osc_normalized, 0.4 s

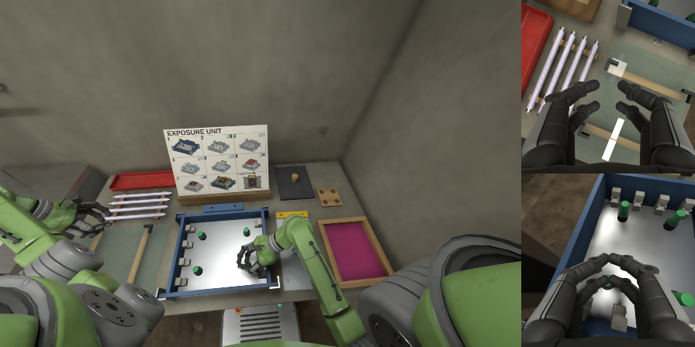R 253 42 84, -16 68 -71, 97 25 2, 0, tips 18 -5 147, 18 8 147, -18 7 146, -18 -6 145. L 411 543 170, 15 -40 -90, -93 -36 0, 25, tips 18 21 146, 18 -20 146, -18 -20 146, -18 20 146. Base. Camera 104 -4 771, 63 -5 -78, -8 -100 0

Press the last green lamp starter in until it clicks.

[0.004, -0.047, 0.028, 0.000, 0.000, 0.000, 1.00, 0.000, -0.007, 0.001, 0.000, 0.000, 0.000, 0.000, 0.000, 0.000, 0.000, 0.000, 0.000, 0.001, 0.002, -0.001, 0.000, 0.000, 0.000, 0.60, 0.000, 0.000, 0.000, 0.000, 0.000, 0.000, 0.000, 0.000, 0.000, 0.000, 0.000, 0.000, 0.000, 0.000, 0.000]
